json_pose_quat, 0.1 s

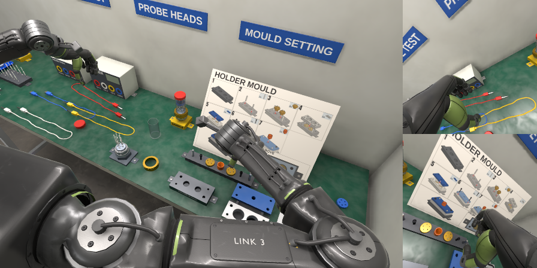R 440 -352 134, 0 1 -100, 94 -33 0, 28, tips 16 17 107, 16 77 108, 6 43 74, -10 40 66, -22 40 59. L 560 240 219, -1 -1 -100, -100 0 1, 53, tips 15 -13 124, 21 -81 126, 4 -81 125, -12 -82 122, -28 -84 109. Camera -38 -373 738, 65 20 -73, 31 -95 2
{"right": {"position": [0.440, -0.352, 0.134], "rotation": [0.002, -0.816, -0.578, -0.002], "gripper": 0.028, "thumb": [0.016, 0.017, 0.107], "index": [0.016, 0.077, 0.108], "middle": [0.006, 0.043, 0.074], "ring": [-0.010, 0.040, 0.066], "little": [-0.022, 0.040, 0.059]}, "left": {"position": [0.560, 0.240, 0.219], "rotation": [0.005, 0.707, -0.707, 0.000], "gripper": 0.053, "thumb": [0.015, -0.013, 0.124], "index": [0.021, -0.081, 0.126], "middle": [0.004, -0.081, 0.125], "ring": [-0.012, -0.082, 0.122], "little": [-0.028, -0.084, 0.109]}}

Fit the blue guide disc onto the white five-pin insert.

{"right": {"position": [0.443, -0.407, 0.127], "rotation": [0.001, -0.816, -0.578, -0.003], "index": [0.016, 0.076, 0.108], "middle": [0.006, 0.044, 0.074], "little": [-0.021, 0.039, 0.060]}, "left": {"rotation": [0.006, 0.707, -0.707, 0.000], "gripper": 0.054, "ring": [-0.012, -0.083, 0.122], "little": [-0.027, -0.084, 0.109]}}
